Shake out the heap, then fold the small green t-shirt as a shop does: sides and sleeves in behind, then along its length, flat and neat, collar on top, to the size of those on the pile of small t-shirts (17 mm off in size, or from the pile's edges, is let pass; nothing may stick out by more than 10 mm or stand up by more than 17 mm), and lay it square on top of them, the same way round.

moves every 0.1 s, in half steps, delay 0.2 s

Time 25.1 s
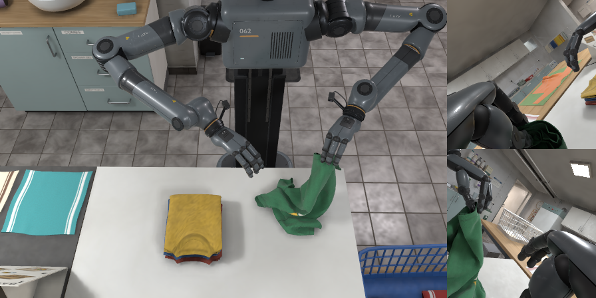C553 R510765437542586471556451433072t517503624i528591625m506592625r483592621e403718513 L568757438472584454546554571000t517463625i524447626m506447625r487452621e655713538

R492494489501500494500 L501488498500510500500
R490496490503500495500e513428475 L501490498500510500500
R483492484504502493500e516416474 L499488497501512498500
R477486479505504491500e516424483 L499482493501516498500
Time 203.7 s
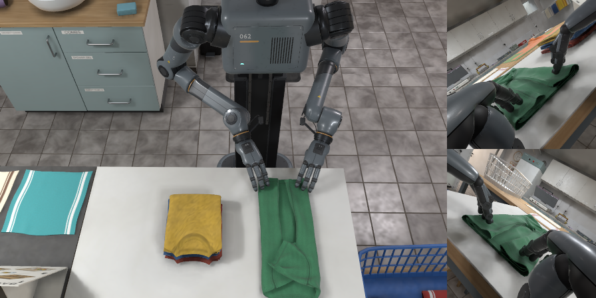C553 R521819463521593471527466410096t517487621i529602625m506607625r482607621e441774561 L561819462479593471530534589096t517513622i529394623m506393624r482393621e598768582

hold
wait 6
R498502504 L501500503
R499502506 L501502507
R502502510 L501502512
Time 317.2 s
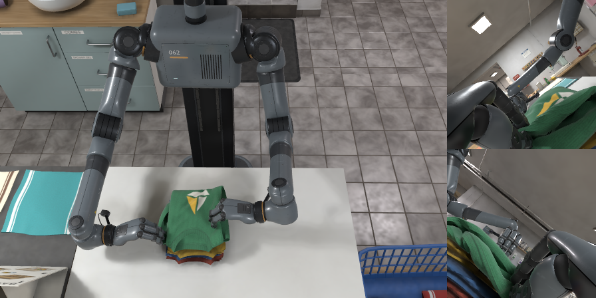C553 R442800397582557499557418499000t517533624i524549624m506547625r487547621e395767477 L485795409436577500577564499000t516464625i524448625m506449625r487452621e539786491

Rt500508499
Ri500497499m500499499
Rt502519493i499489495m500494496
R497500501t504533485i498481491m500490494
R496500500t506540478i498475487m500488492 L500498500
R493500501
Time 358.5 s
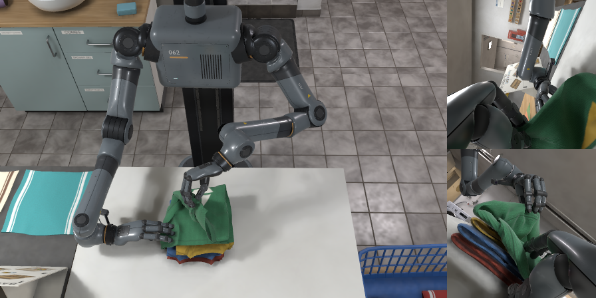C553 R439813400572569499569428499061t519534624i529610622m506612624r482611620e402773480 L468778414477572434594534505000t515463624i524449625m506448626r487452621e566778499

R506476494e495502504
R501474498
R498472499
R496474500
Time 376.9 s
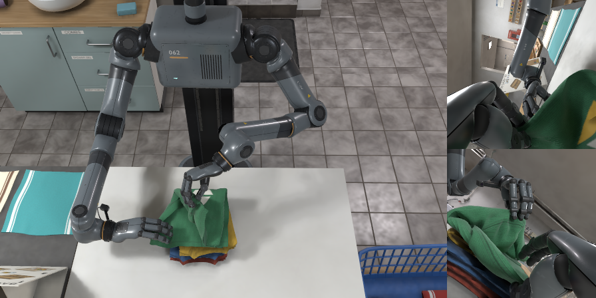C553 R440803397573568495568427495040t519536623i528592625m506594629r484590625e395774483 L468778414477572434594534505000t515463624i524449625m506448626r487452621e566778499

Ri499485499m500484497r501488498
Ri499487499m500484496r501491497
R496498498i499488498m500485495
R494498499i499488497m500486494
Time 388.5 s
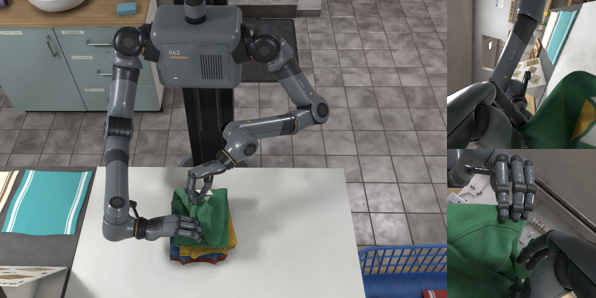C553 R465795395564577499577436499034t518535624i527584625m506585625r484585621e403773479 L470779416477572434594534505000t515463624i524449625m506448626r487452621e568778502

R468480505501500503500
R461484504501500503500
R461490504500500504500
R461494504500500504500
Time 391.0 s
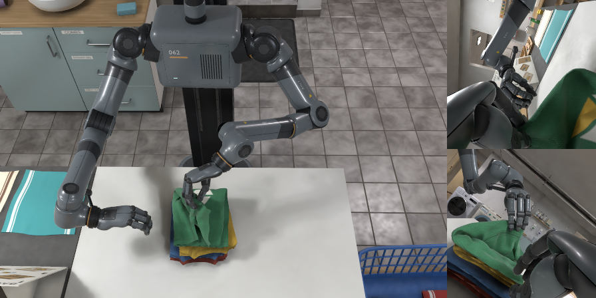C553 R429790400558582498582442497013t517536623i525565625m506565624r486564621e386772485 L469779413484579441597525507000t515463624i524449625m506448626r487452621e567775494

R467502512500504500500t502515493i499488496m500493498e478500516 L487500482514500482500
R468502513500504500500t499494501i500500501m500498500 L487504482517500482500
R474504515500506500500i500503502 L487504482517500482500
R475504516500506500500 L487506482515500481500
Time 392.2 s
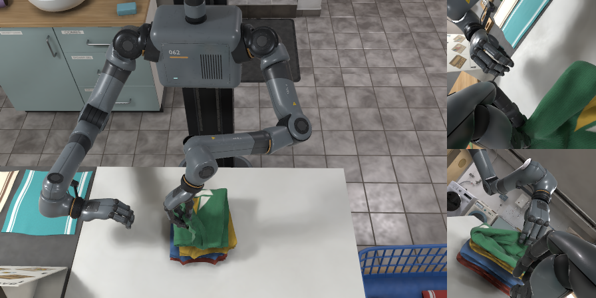C553 R416792406557582494581443492010t516533623i525560625m506560624r486561621e379774494 L462785403521593471598481509000t514463624i524449625m506448626r487452621e546759466

L488514489514500482500
L486514488516500483500
L488514489517500482500
L487516491514500482500
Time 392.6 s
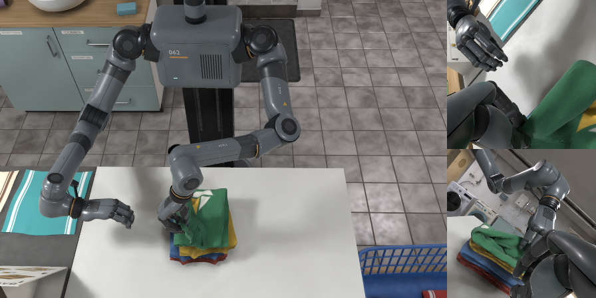C553 R416792406557582494581443492010t516533623i525560625m506560624r486561621e379774494 L459788401534592483594467506000t514463624i524449625m506448626r487452621e536753460

L486518492513500484500
L488516493512498486500
L489516494508500489500
L488516496507500490500
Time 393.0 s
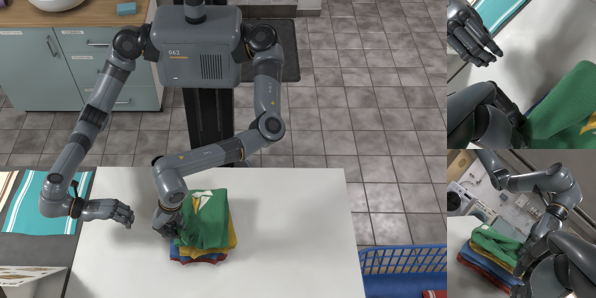C553 R416792406557582494581443492010t516533623i525560625m506560624r486561621e379774494 L457792399546589493589454502000t514463624i524449625m506447626r487452621e524748457

L490514497506500492500
L494510499506500494500
L496506498
hold
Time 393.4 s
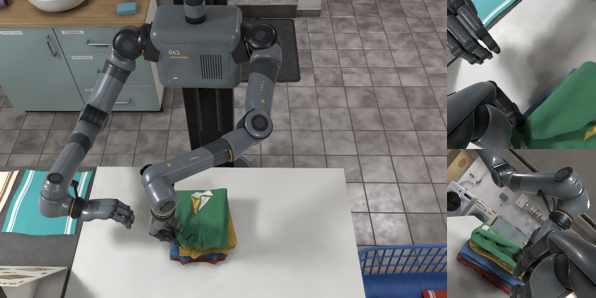C553 R416792406557582494581443492010t516533623i525560625m506560624r486561621e379774494 L455795398552585499585448499000t514463624i524449625m506448626r487452621e515745456

hold
hold
L502498501t507465482i498522489m500512493r500498500
L502496501t505483492i500506496m500500496r499492500
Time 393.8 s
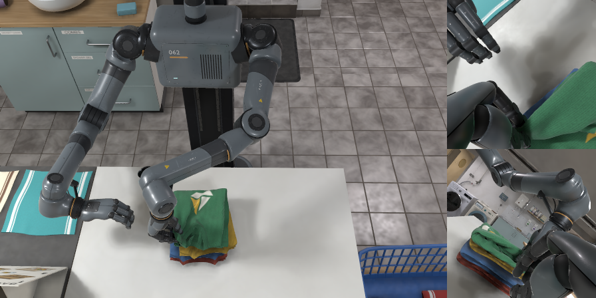C553 R416792406557582494581443492010t516533623i525560625m506560624r486561621e379774494 L454796398553585499585447499000t514463624i524449625m506448626r487452621e513744457

L503496499t503505499i501488500m500488500r498479502
L503496499t503514500i502483501m500485500r499485500
L502494501t503517501i502481500m500484500
L499494502t501513501i501488499m500491499r499494499
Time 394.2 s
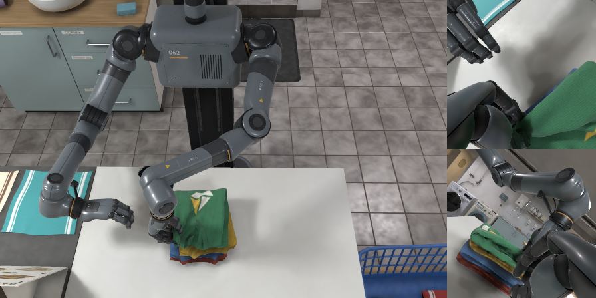C553 R416792406557582494581442492010t516533623i525560625m506560624r486561621e379774494 L455795398553585499585447499004t516463622i524443625m506441625r486439622e513744456

L497496501t500504500i500496499m500497499
L495498502i500501500
L488498501m500501500
L484498500
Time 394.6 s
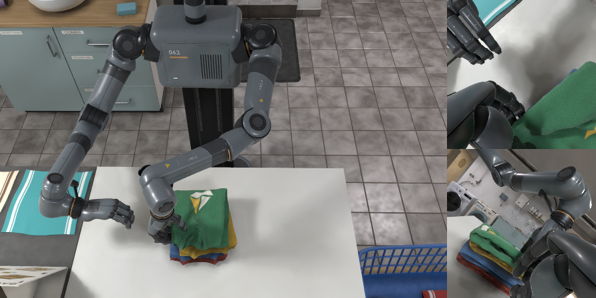C553 R416792406557582494581442492010t516533623i525560625m506560624r486561621e379774494 L455794398553585499585447499032t517477624i526429624m506429624r485431621e514744456

L482498500
L481500501
L481500501
L479498500
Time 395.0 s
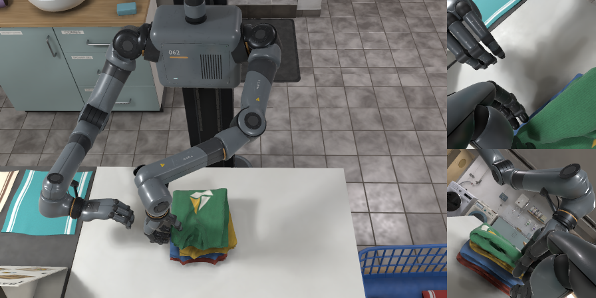C553 R416792406557582494581443492010t516533623i525560625m506560624r486561621e379774494 L451794398553585499585447499030t517476623i526430625m506430624r485430621e510742457

L479494500
L481492501
L484484500
L489478499
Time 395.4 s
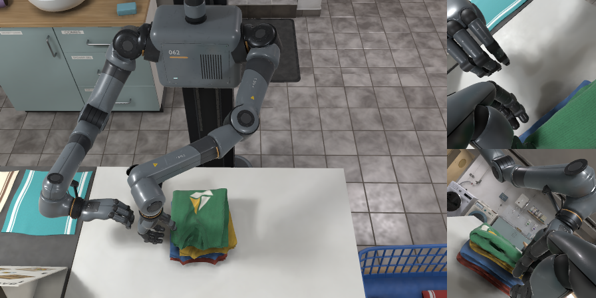C553 R416792406557582494581443492010t516533623i525560625m506560624r486561621e379774494 L447793398553585499585447499030t517476623i526431625m506430624r485430621e505740457

L496472500
L502470501
L504480502
hold
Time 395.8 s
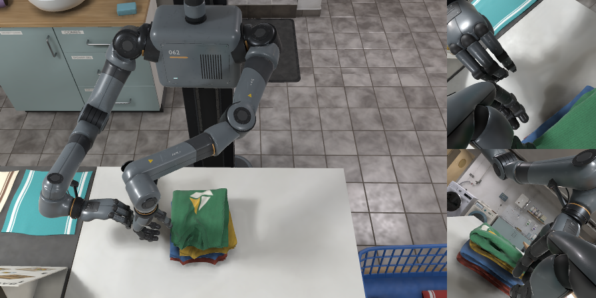C553 R416792406557582494581442492010t516533623i525560625m506560624r486561621e379774494 L445788398553585499585447499030t517476623i526431625m506430624r485430621e503738457

hold
hold
L502496501t500506500i501494500m500494500r499494500
L504492500500500504500
L509488500501500507500
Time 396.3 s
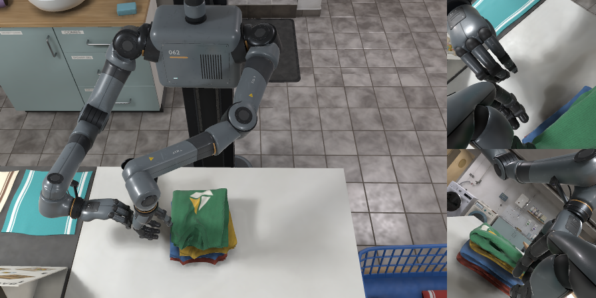C553 R416792406557582494581442492010t516533623i525560625m506560624r486561621e379774494 L445787398553585499585447499030t517477623i526430625m506430624r485430621e503737457

R502500501 L511488501501500507500
L511486501501500507500
L511484501500500509500
L512484502501500512500
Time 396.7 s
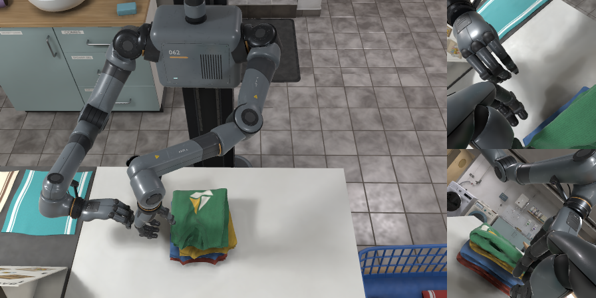C553 R416792406557582494581442492010t516533623i525560625m506560624r486561621e379774494 L447784398549587499587451499041t517482623i526425625m506424624r485424621e507738456

L515482501501500512500
L518482500501500512500
L520482501500500513500
L522484501501500514500
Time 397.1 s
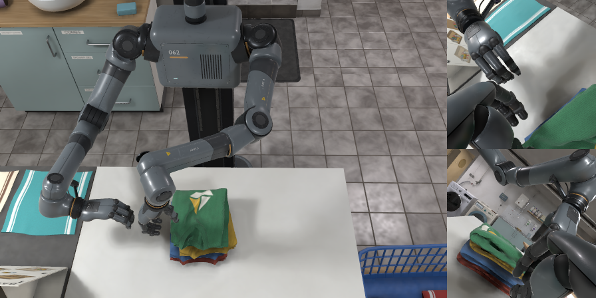C553 R416792406557582494581442492010t516533623i525560625m506560624r486561621e379774494 L449781399541591499591459499042t517482623i526425625m506424624r485424621e514740455

L524486502501500514500
L526492502500500516500e546516504
L528496503500500516500e547516505
L530496503500500516500
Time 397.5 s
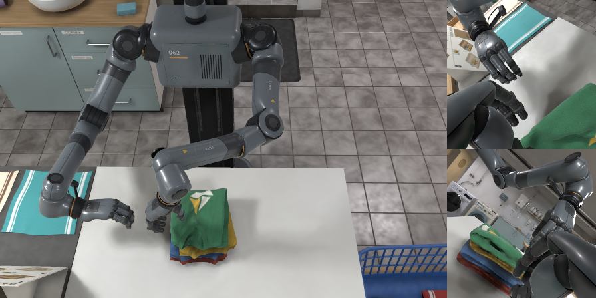C553 R416792406557582494581442492010t516533623i525560625m506560624r486561621e379774494 L454777399531595499595469499042t517482623i526425625m506424624r485424621e523743455

L530498503502500517500
L533500502502500517500
L533498502500500516500
L535498503500500516500
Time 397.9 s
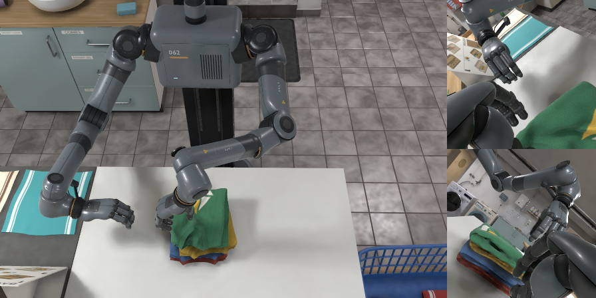C553 R416792406557582494581442492010t516533623i525560625m506560624r486561621e379774494 L460777399518598500598482499042t517482623i526425625m506424624r485424621e533748457

L537500504500500516500
L537500504500500516500
L537500504500500516500
L539500503500500516500
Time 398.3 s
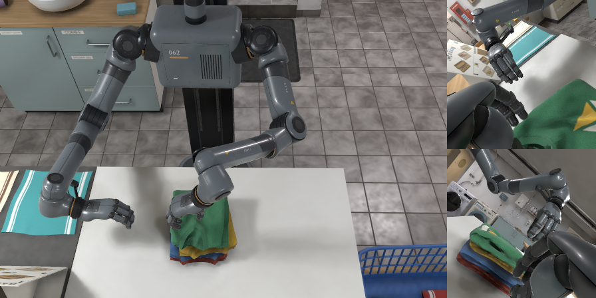C553 R416792406557582494581442492010t516533623i525560625m506560624r486561621e379774494 L467777400506600499600494499042t517482623i526425625m506424624r485424621e541753461

L539500503500500516500
L537500504502500517500
L537500504502500517500
L535500503500500516500
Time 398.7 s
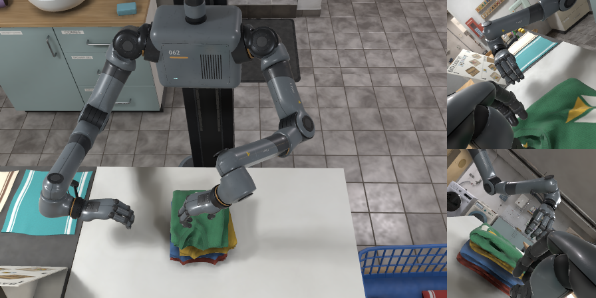C553 R416792406557582494581442492010t516533623i525560625m506560624r486561621e379774494 L475777401493600499600507499042t517482623i526425625m506424624r485424621e549757466

L534500504500500516500
L534502504500500516500
L532502504500500516500
L530504503500502516500
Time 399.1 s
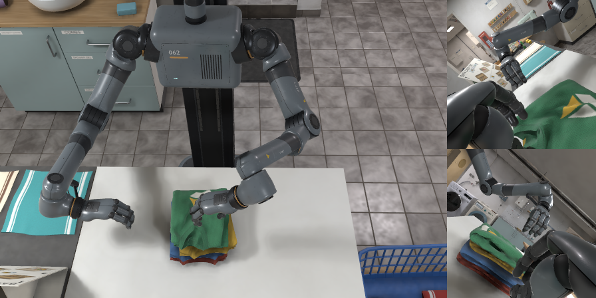C553 R416792406557582494581442492010t516533623i525560625m506560624r486561621e379774494 L482777401480598500598520499042t517482623i526425625m506424624r485424621e554761471

L530508503500502516500
L530512503502500517500
L530512503502500517500
L529514504500500516500
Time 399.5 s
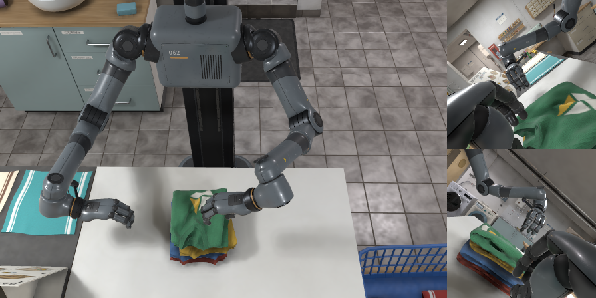C553 R416792406557582494581442492010t516533623i525560625m506560624r486561621e379774494 L489778402468595500595532498042t517482623i526425625m506424624r485424621e558765476

L528516503500500516500
L526518502500500516500
L524518502500500513500
L523516503501500512500
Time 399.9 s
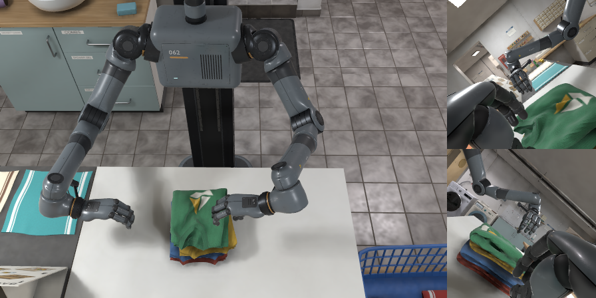C553 R416792406557582494581442492010t516533623i525560625m506560624r486561621e379774494 L495781403456590500590544499042t517482623i526425625m506424624r485424621e560768480

L520514504501500512500
L517512502501500512500
L515512501500500509500
L513512500500500509500
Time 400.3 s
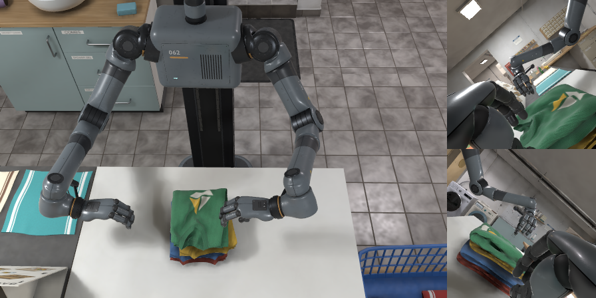C553 R416792406557582494581442492010t516533623i525560625m506560624r486561621e379774494 L499784403448585500585552499042t517482623i526425625m506424624r485424621e561771484

L512512502501500507500
L510510503501500507500
L508506502
L504504500501500503500
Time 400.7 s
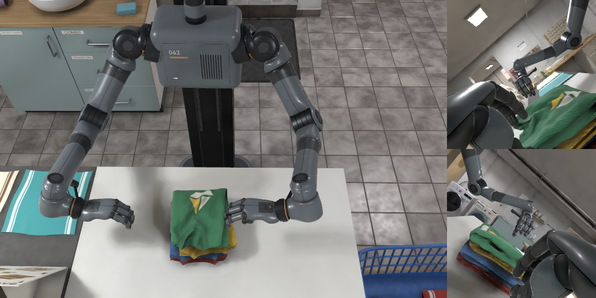C553 R416792406557582494581443492010t516533623i525560625m506560624r486561621e379774494 L502787403443582500582557499042t517482623i526425625m506424624r485424621e560773485

hold
hold
hold
L504500502499500497500t500505500i501495500m500495500r499495500
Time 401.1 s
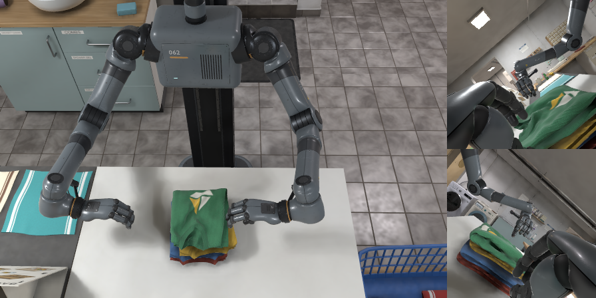C553 R416792406557582494581443492010t516533623i525560625m506560624r486561621e379774494 L503787404441581501581559499042t517482623i526425625m506424624r485424621e560773486

L510500503500500496500t500511500i501489500m500489500r499489500
L514502503499498493500t500516500i501484500m500484500r499485500
L516504504500498491500t500518500i502482500m500482500r498483500
L518504505501498489500t500517500i501486500m500482500r499486499
L520506504499496488500t500516498i501485498m500484500r499487500
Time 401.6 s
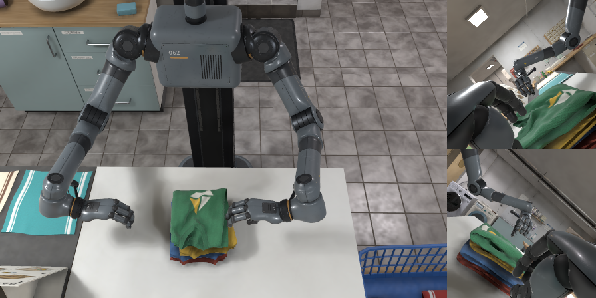C553 R416792406557582494581442492010t516533623i525560625m506560624r486561621e379774494 L505788404444583500583556500061t517491624i527415625m506414624r484415621e562773486

L522508505500496487500m500490500
L523510508501496485500r499494500
L523510508501496485500r500496500
L520512509500496484500
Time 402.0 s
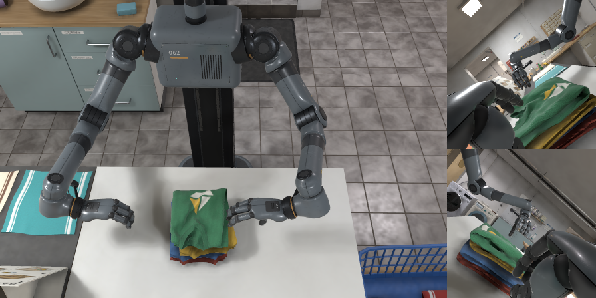C553 R416792406557582494581442492010t516533623i525560625m506560624r486561621e379774494 L509789405451587499587549502096t517511622i529395624m506394625r482397621e565772488

L518512509500496484500
L515514510501494485500
L515514510501494485500
L516516513501496485500
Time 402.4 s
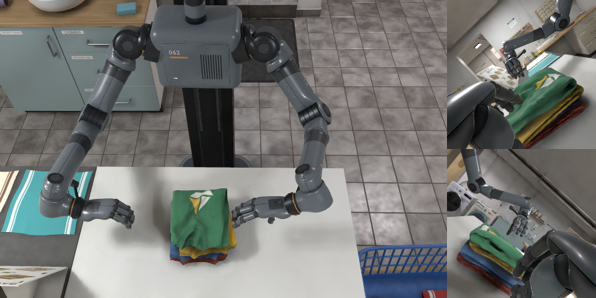C553 R416792406557582494581442492010t516533623i525560625m506560624r486561621e379774494 L514792407462593498592538505096t517513622i529394623m506393625r482393621e568771491

L515516515501496485500
L515518515501494485500
L514522516503494486500
L510522515501496485500
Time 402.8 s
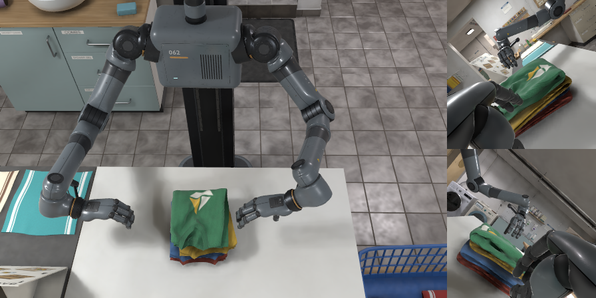C553 R416792406557582494581442492010t516533623i525560625m506560624r486561621e379774494 L518796409473596497596527509096t517513622i529394623m506393625r482393621e571771494

L510522512501496485500
L508524511501496485500
L502528508501496485500
L503530504500494487500
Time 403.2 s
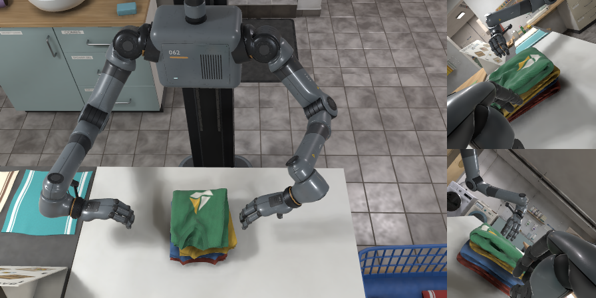C553 R416792406557582494581442492010t516533623i525560625m506560624r486561621e379774494 L521801412484599498598516513096t517513622i529394623m506393625r482393621e574770497

L499530502501496489500
L497530501502498492500
L496530500502500492500
L494528499501500494500
